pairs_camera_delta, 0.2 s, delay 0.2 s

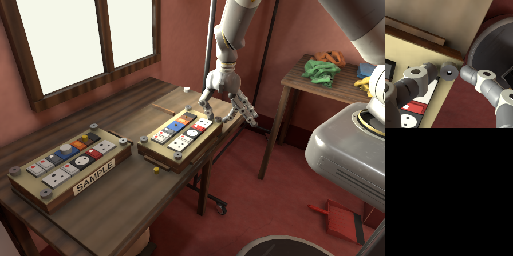R 93 -43 920, -7 82 57, 97 18 -16, 29, tips 0 -27 176, 30 125 157, 0 25 179, -30 125 157. Camera 566, 7 -82 -57

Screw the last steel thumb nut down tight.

position x=+0 y=+0 z=+0 rotation rx=-0.1 ry=+0.8 rz=+0.6 grip=-23 thumb thumb_x=+0 thumb_y=+9 thumb_z=-1 index index_x=+0 index_y=+0 index_z=+0 middle middle_x=+0 middle_y=-9 middle_z=-2 ring ring_x=+0 ring_y=+0 ring_z=+0
